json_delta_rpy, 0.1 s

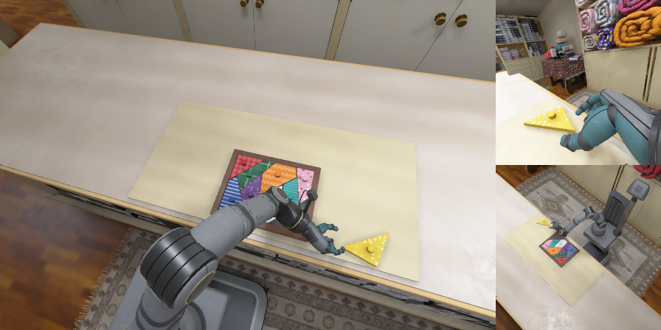R 395 -354 962, 36 -73 -58, -90 -44 0, 27, tips 13 12 105, 13 66 105, 6 36 62. Base. Camera 214 -198 1642, 44 20 -88, 29 -96 -7

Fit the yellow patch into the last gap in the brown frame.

{"arm": {"position": {"x": -3.8, "y": -13.7, "z": -0.4}, "rotation": {"roll": 0.1, "pitch": 0.0, "yaw": -0.7}, "grip": 0.34}}
